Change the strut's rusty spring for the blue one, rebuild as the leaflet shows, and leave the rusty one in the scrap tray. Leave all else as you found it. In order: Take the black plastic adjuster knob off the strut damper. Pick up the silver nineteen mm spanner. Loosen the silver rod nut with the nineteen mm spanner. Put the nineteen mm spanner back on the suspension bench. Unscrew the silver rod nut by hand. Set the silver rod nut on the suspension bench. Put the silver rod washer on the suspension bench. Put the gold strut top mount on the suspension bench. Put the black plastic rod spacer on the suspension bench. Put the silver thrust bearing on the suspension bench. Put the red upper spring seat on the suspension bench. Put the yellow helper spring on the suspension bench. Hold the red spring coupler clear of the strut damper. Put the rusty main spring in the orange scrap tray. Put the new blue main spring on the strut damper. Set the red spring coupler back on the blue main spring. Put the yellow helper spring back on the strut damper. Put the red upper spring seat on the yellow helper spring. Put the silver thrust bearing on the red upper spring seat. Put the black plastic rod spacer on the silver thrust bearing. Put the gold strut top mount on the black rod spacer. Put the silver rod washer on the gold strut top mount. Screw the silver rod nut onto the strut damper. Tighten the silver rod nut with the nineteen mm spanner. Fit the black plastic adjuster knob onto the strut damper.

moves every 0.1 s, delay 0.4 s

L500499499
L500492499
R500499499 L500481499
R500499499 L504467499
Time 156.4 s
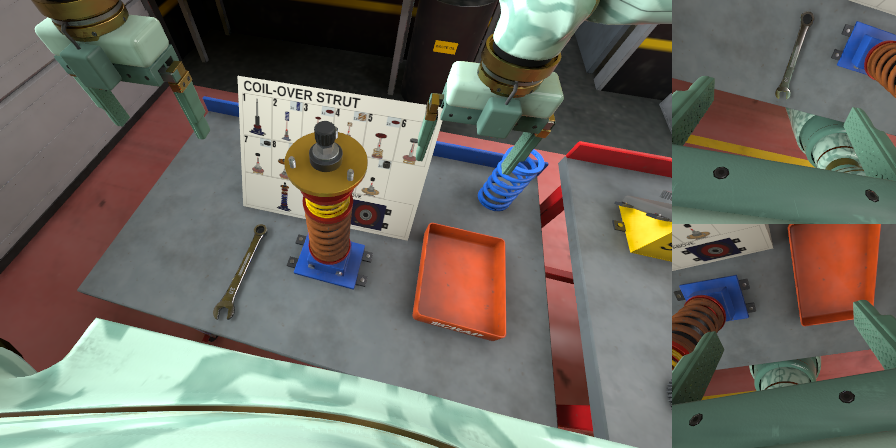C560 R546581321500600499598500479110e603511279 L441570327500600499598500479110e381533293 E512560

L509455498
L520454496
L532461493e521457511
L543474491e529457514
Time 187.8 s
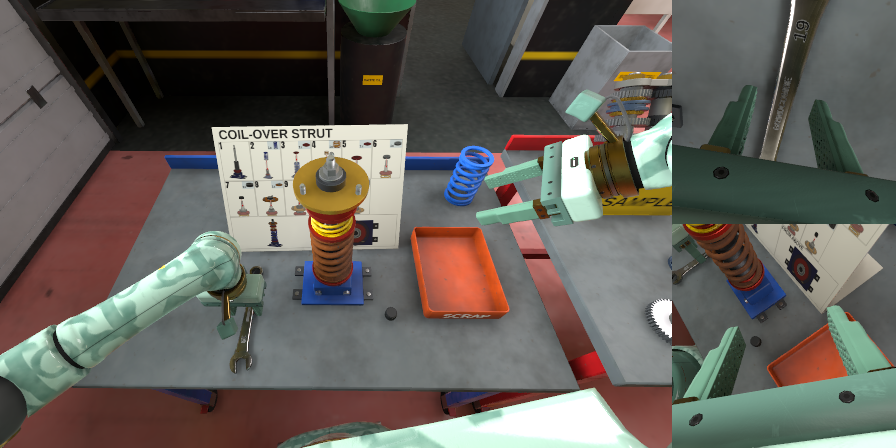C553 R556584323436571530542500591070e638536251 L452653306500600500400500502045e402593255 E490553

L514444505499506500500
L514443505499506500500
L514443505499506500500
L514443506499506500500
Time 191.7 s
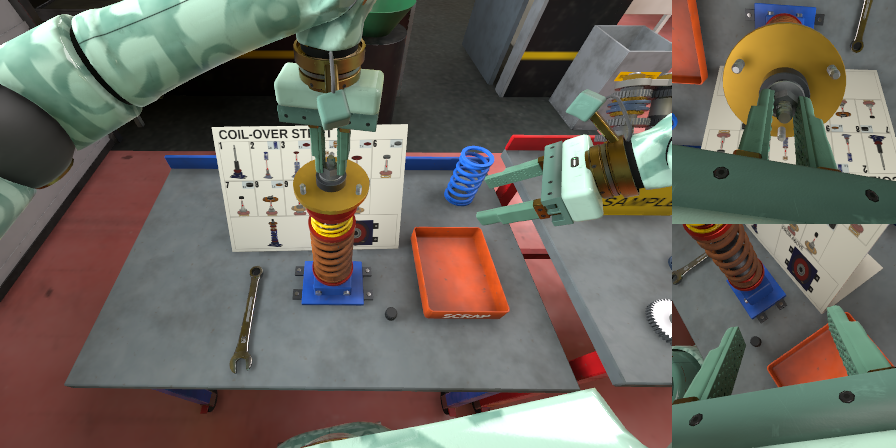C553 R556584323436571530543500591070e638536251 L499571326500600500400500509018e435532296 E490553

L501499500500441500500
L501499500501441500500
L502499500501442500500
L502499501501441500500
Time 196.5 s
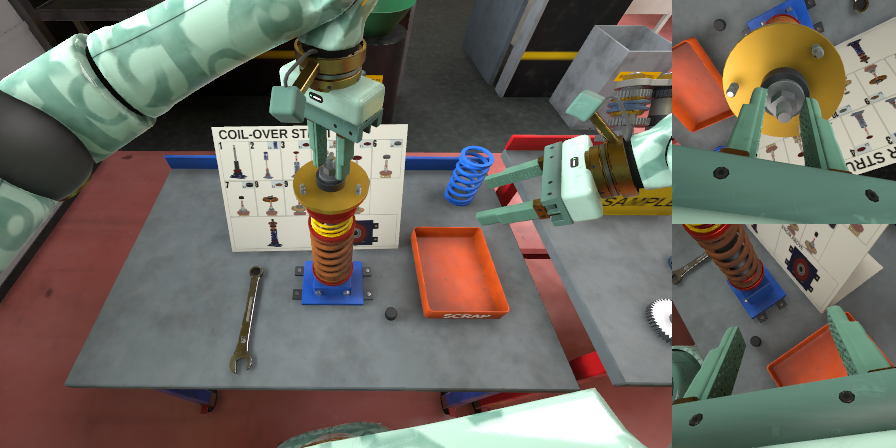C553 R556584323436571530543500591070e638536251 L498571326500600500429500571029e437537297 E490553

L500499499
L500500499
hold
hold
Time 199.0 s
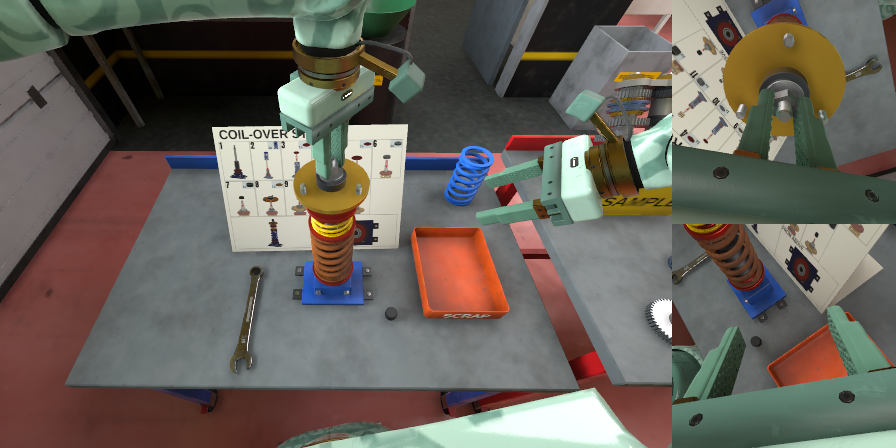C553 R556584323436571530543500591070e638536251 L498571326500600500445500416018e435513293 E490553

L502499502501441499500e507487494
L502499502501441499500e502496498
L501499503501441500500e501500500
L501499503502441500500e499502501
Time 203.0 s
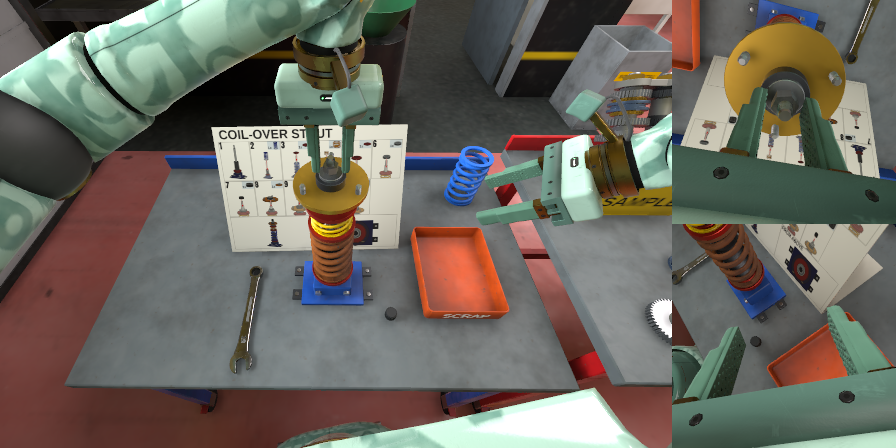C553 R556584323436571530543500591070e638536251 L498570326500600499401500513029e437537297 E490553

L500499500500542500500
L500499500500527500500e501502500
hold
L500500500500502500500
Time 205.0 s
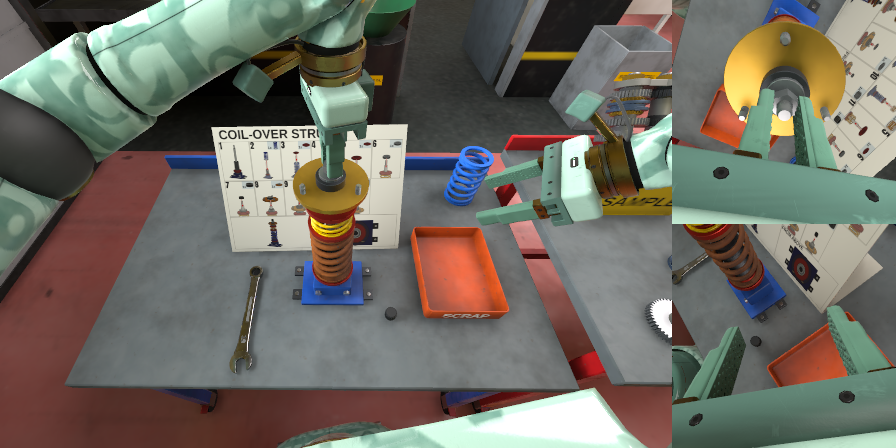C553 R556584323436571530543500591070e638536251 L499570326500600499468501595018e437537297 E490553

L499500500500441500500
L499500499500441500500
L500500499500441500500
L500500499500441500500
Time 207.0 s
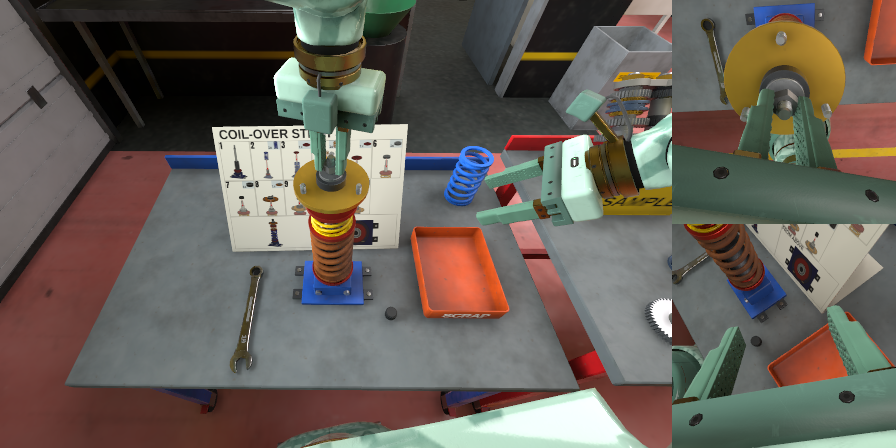C553 R556584323436571530543500591070e638536251 L499570325500600499598500481018e440500288 E490553

L500500504501474500500e500502501
L500500504501489500500
L500500504501497500511
hold
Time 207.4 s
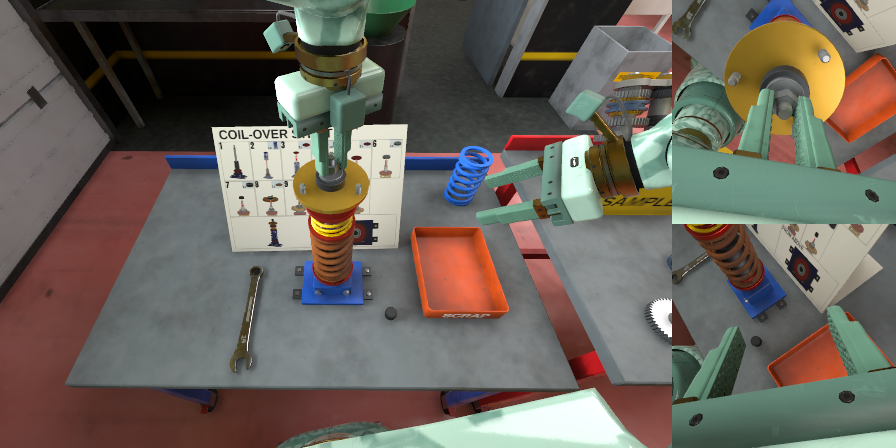C553 R556584323436571530543500591070e638536251 L499570326500600499578501563018e440500288 E490553

L500500502501501500500
hold
L500498498501507500500
L500499499500519500500
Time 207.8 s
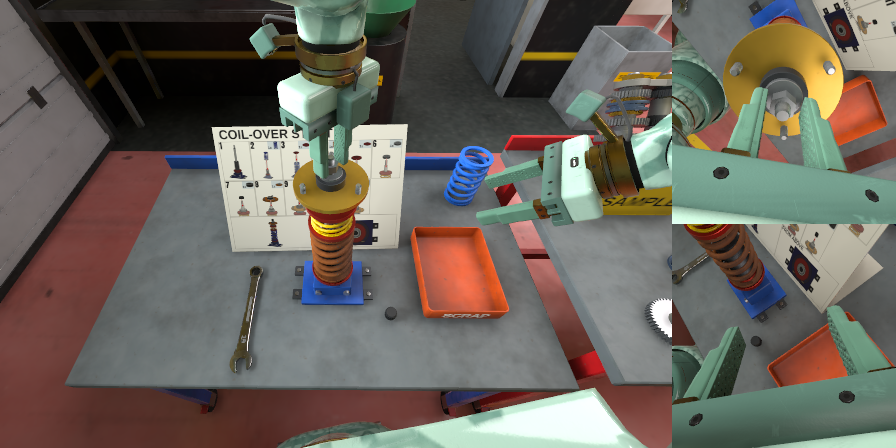C553 R556584323436571530543500591070e638536251 L499570326499600499570501571029e440500288 E490553

L500500500500533500500
L500500500499547500500
L500500499499556501500
L500500499500559501500
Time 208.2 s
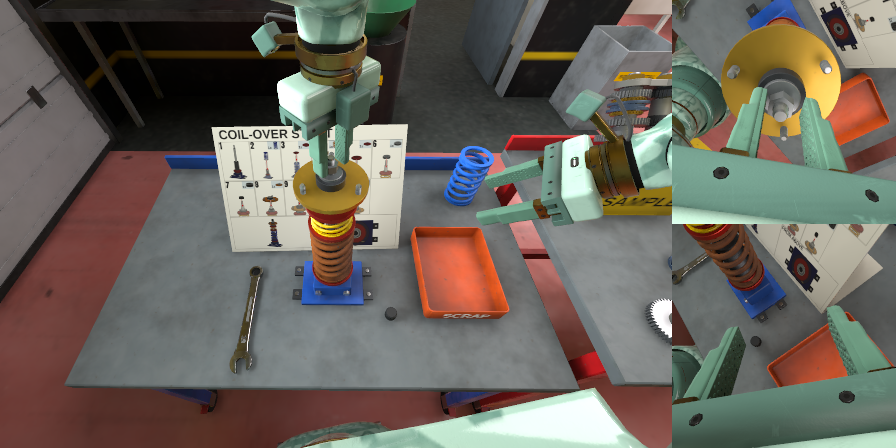C553 R556584323436571530543500591070e638536251 L499570326499600500576500565029e440500288 E490553

L500500499500559500500
L499500499500559500500
L499500499500559501500
L500500499499559501500
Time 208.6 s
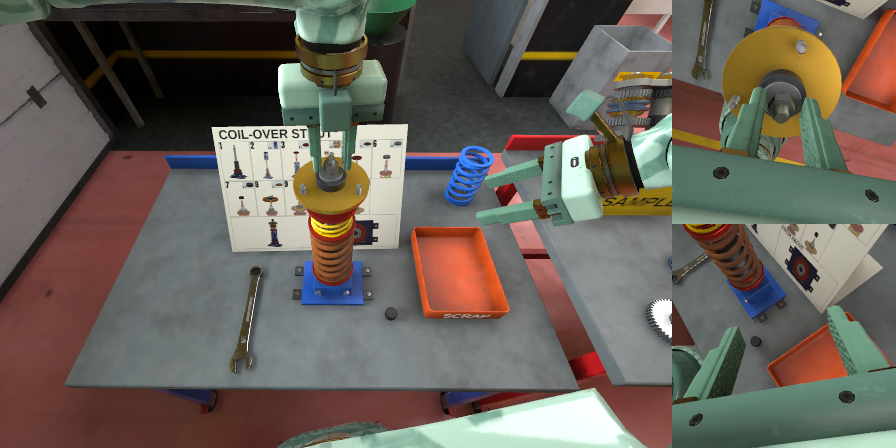C553 R556584323436571530543500591070e638536251 L499570326499600500600501500029e437507291 E490553

L501500499499559501500
L500500499500559500500
L500500499500559500500
L499500499500559500500
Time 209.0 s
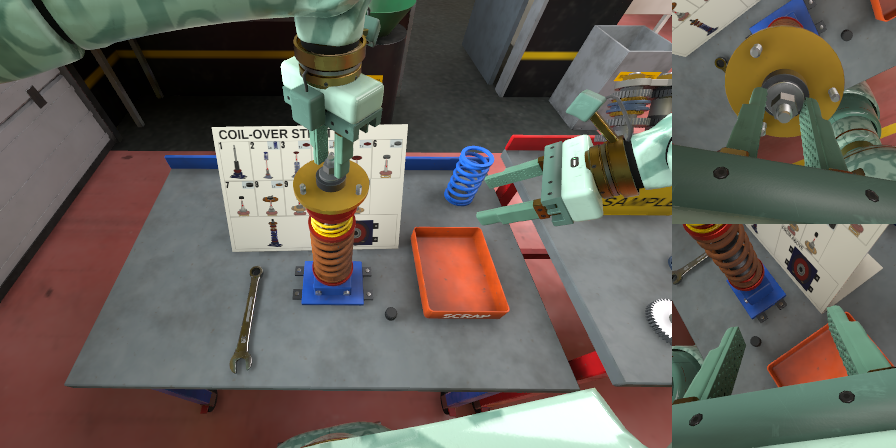C553 R556584323436571530543500591070e638536251 L499570326500600500564500423029e434516294 E490553

L500500499500559501500e506525503
L500500499500559501500
L500500500500558500500
L500500500500558500500e503514500
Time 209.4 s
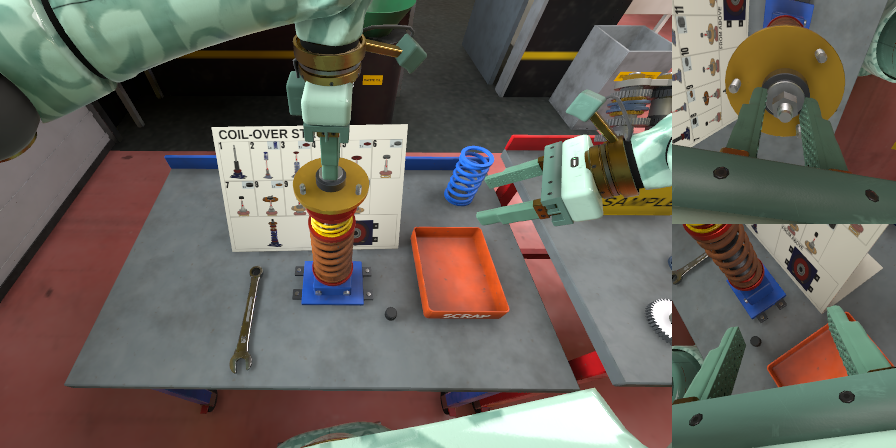C553 R556584323436571530543500591070e638536251 L499570326500600500482500402029e434526296 E490553

L500500500500559500500e502504500
L500500499500559501500e501500500
L500500499500559501500e500499500
L500500499500559500500e500500500
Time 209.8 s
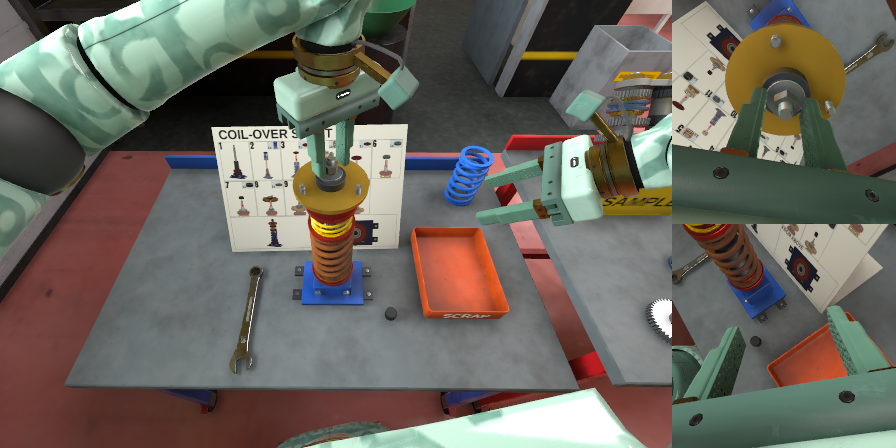C553 R556584323436571530543500591070e638536251 L498570326501600500413500450029e436535296 E490553

L500499500500559500500e500499500
L500499500500559500500e500501500
L500500500500553500500e500500500
L500500500500542500500
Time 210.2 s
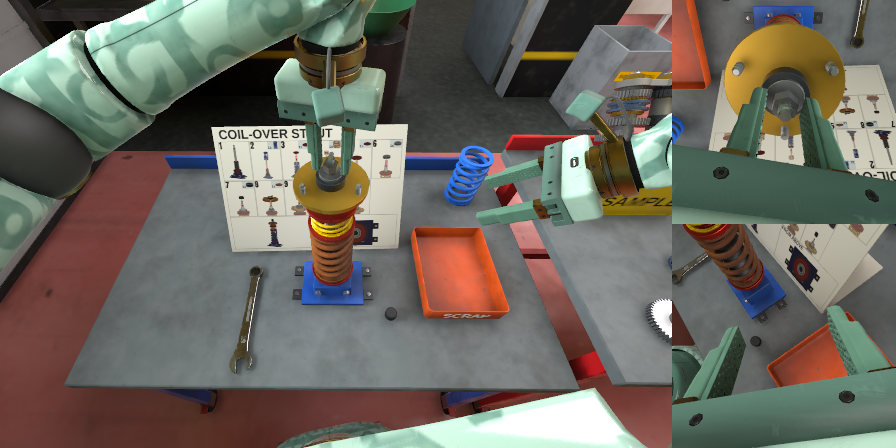C553 R556584323436571530543500591070e638536251 L499570326500600500406500534029e437537297 E490553

L499499499500526500500e500501500
L500500499500511500500
hold
hold
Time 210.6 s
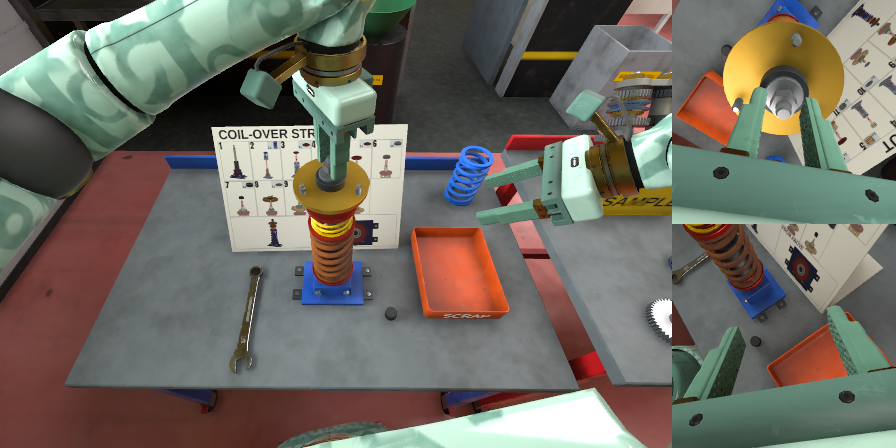C553 R556584323436571530543500591070e638536251 L498570326500600500459500591029e437537296 E490553

hold
L500499499500500500471
hold
hold
hold
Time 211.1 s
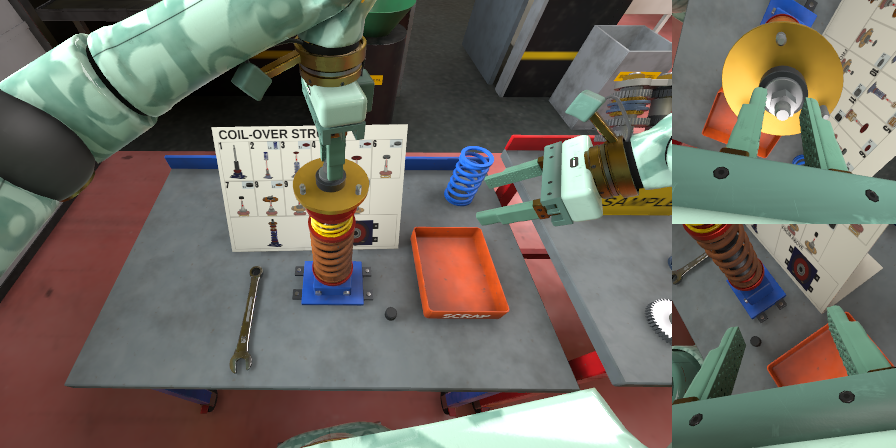C553 R556584323436571530543500591070e638536251 L499570326500600500475500597029e437537296 E490553

L499499501500493500500
L499499501500482500500
L499499501500467500500
L499499500500452500500
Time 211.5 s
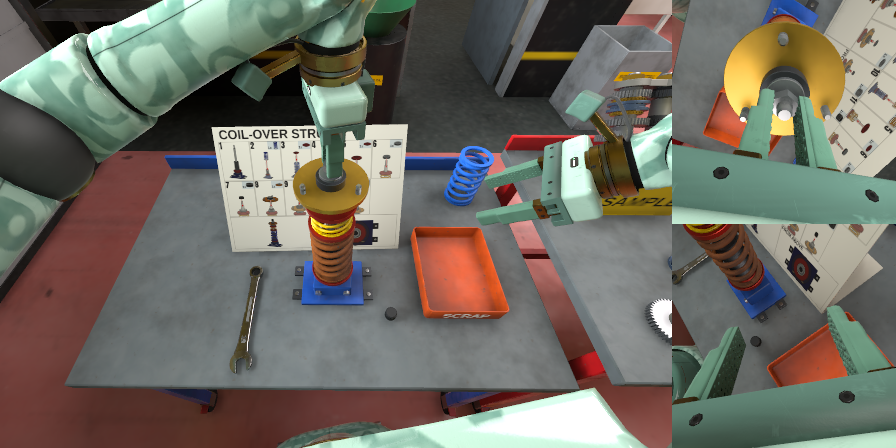C553 R556584323436571530543500591070e638536251 L499570326500600500475500597018e437537297 E490553

L499499500501444500500
L499499500501441500500
L499499500500440500500
L500499500500440500500
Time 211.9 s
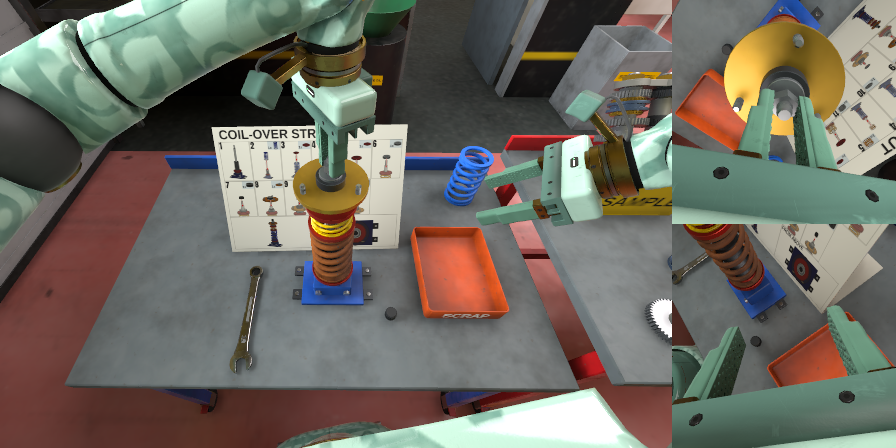C553 R556584323436571530543500591070e638536251 L499570326500600499435501576018e436532296 E490553

L500499500500441500500
L500499500500441500500
L501499500501441500500
L501499500501441500500
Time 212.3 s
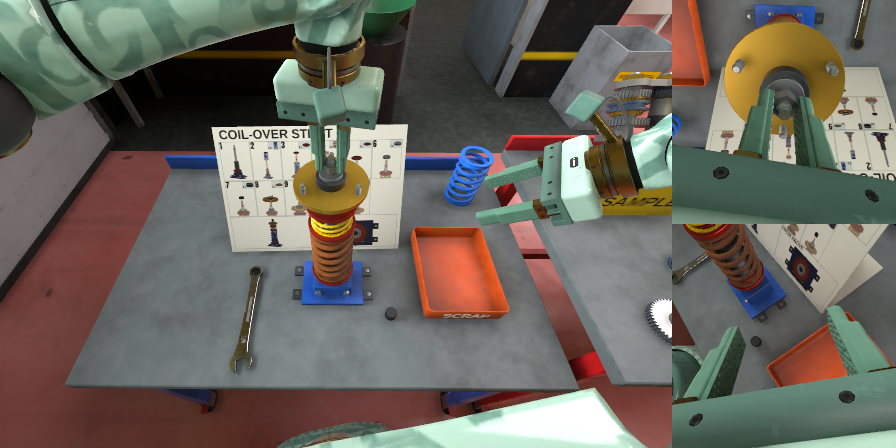C553 R556584323436571530543500591070e638536251 L498570326500600499401500510018e434525296 E490553

L501499500501441500500
L502499500501441500500
L502499501501441500500
L502499501501441499500e510477491
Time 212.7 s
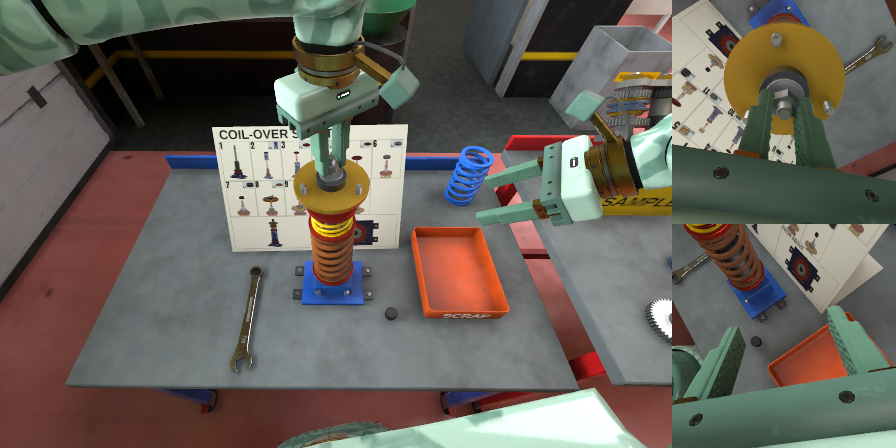C553 R556584323436571530543500591070e638536251 L498570326500600500429500430018e435515294 E490553

L502499502501441499500
L502499502501441500500e507486493
L502499502501441500500e504494497
L502499503502441499500e501499500
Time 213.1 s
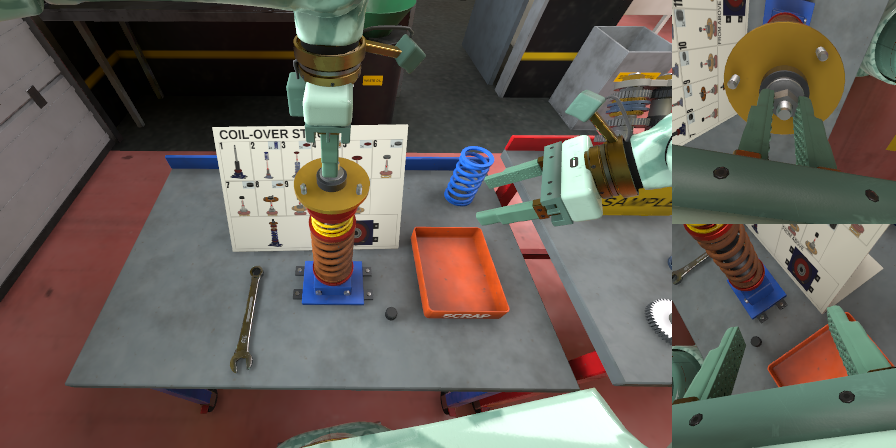C553 R556584323436571530543500591070e638536251 L498570326500600499507499400018e437506291 E490553

L502499503502441499500e500500500
L502499503502441499500e500500500
L501499504502441500500e501500500
L501499504502441500500e499501500
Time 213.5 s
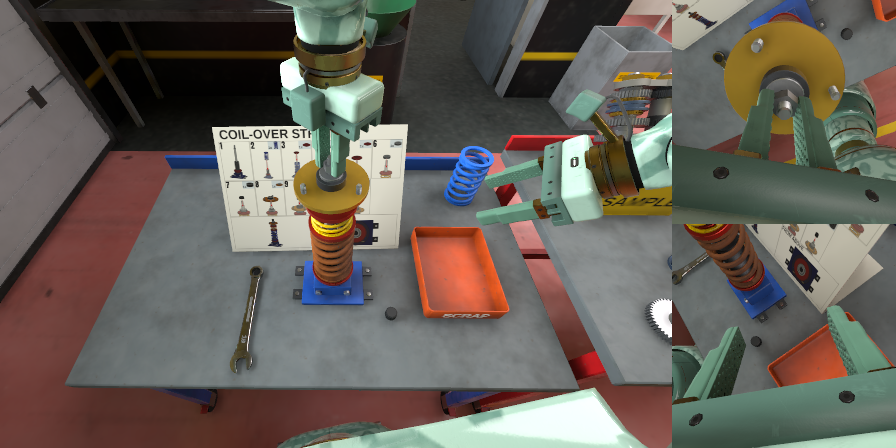C553 R556584323436571530543500591070e638536251 L498570326500600499587500451018e440500288 E490553

L501499504502447500500e500502501
L500499504501459499500e500499500
L500499504501474500500e501497498
L500499504502488500500
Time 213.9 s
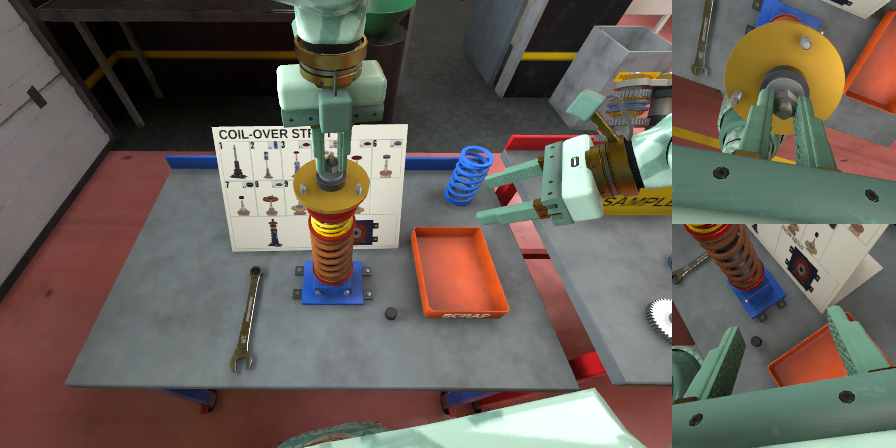C553 R556584323436571530543500591070e638536251 L499570326499600499597501525018e440500288 E490553

L500499504502497500511
hold
L500499503501501500500
hold
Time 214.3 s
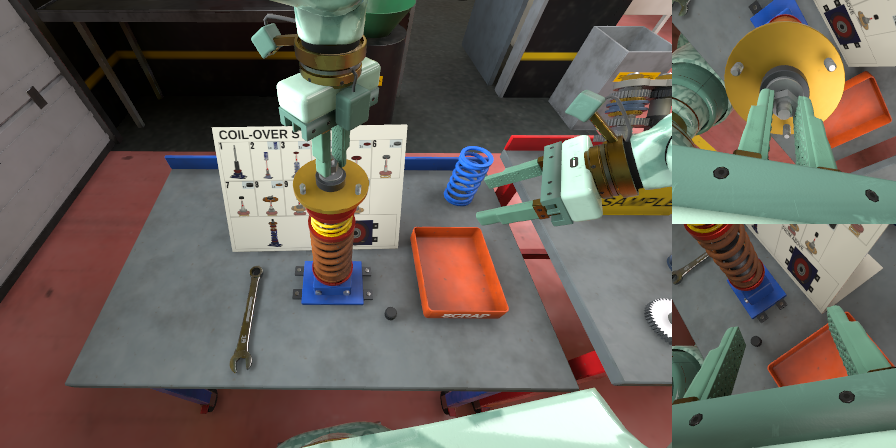C553 R556584323436571530543500591070e638536251 L499570326500600499571501570018e440499288 E490553

L500499498500507500500
L500500499500518500500
L500500500500533500500
L499500500500548501500
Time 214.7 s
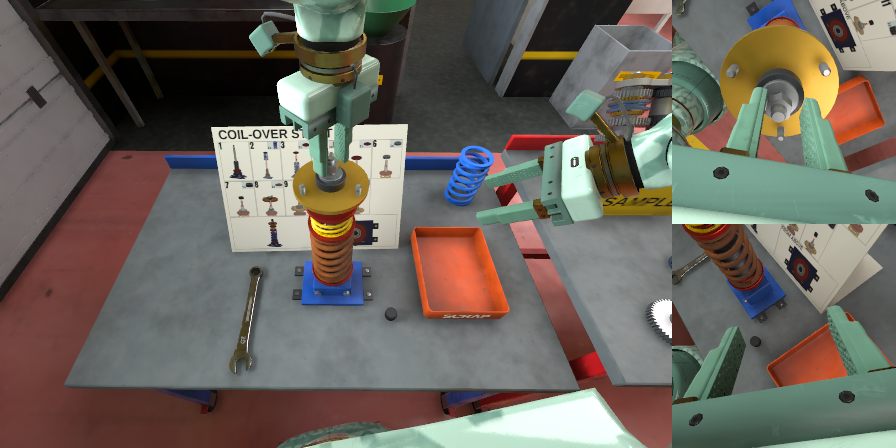C553 R556584323436571530543500591070e638536251 L499570326500600499571500571029e440499287 E490553

L499500499500556501500
L500500499500559501500
L500500499499559500500
L500500499499559500500
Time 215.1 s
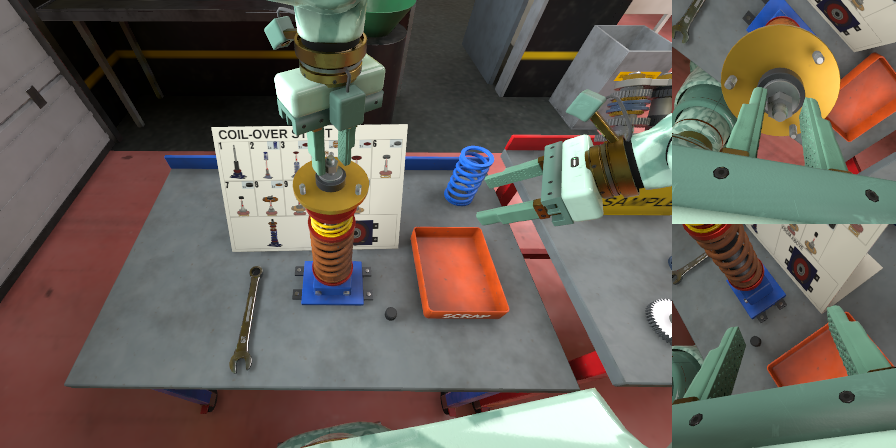C553 R556584323436571530543500591070e638536251 L499570326500600500595500532029e438504290 E490553

L500500499500559500500
L500500499500559501500
L500500499500559501500
L500500499500558500500
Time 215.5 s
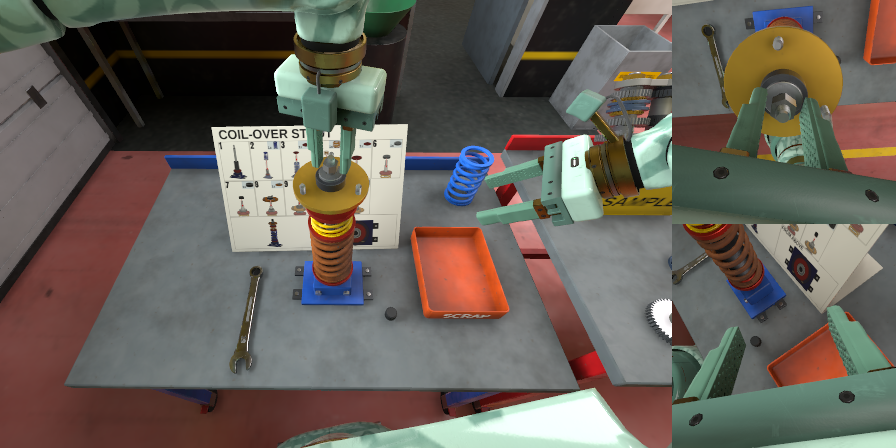C553 R556584323436571530543500591070e638536251 L499570326500600499585500448029e435514293 E490553

L500500499500559500500
L500500500500559501500
L500500500500559501500e506523503
L500500499500559500500
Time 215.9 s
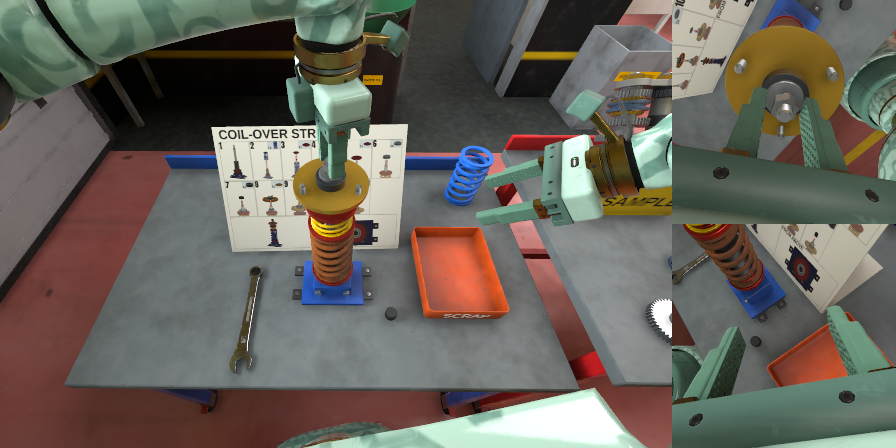C553 R556584323436571530543500591070e638536251 L499570326500600500525500403029e434521295 E490553

L500500499500559500500
L500500499500559501500
L500500499500558501500e503507500
L500500500500558500500e500500500
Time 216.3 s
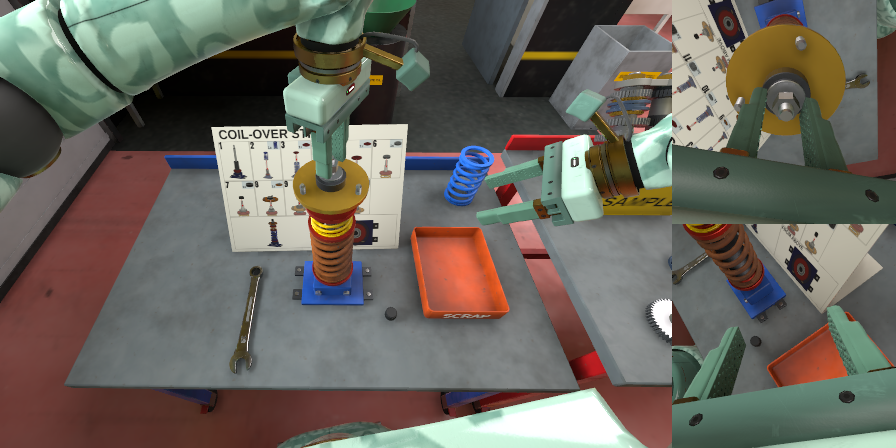C553 R556584323436571530543500591070e637536251 L499570326500600500442500418029e435530296 E490553

L499499500500559500500e499498500
L500500500500560500500e500500500
L500500500500559500500e501500500
L500500500500559500500e500500500
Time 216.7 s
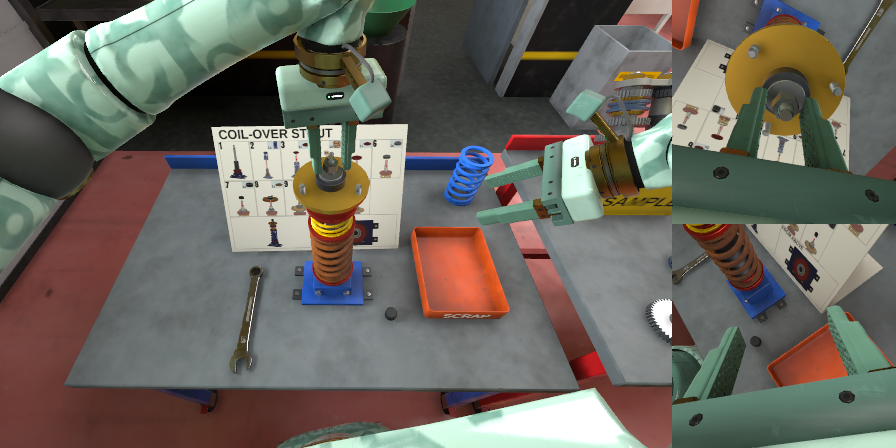C553 R556584323436571530543500591070e637536251 L499570326500600500400500491029e437537296 E490553

L500499499500553500500e500498500
L500499499500541500500
L500499500500526500500e500500500
L500500500500512500500
